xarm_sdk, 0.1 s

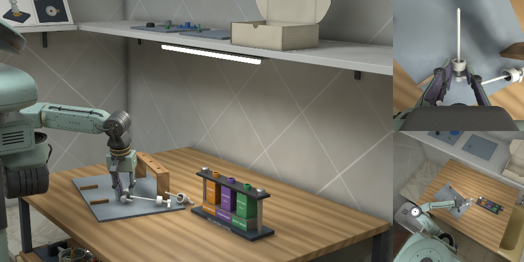R 589 108 40, 16 14 -98, 67 -75 0, 29. Base. Camera -290 -1495 704, 57 79 -24, 81 -59 0
arm.set_servo_cartesian([589.1, 108.2, 40.0, 179.9, -12.1, 41.8])
arm.set_gripper_position(203)
base.move(0.0, 0.0, 0.0)

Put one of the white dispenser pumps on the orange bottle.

arm.set_servo_cartesian([590.1, 106.5, 64.4, 180.6, -12.5, 40.7])
arm.set_gripper_position(134)
